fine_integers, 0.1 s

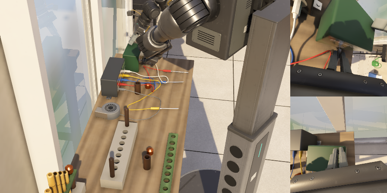R 678 -111 116, 34 38 -86, 69 -72 -5, 5. L 573 -113 47, 63 -13 -77, 43 -76 48, 11. Base. Camera -619 1245 1221, 52 -59 -62, -75 -66 0
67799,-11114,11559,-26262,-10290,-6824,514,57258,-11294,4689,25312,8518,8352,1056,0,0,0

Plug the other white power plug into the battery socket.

67822,-11121,10849,-26302,-10251,-6698,766,58245,-10769,4569,25259,8569,8519,1,-3,0,-1
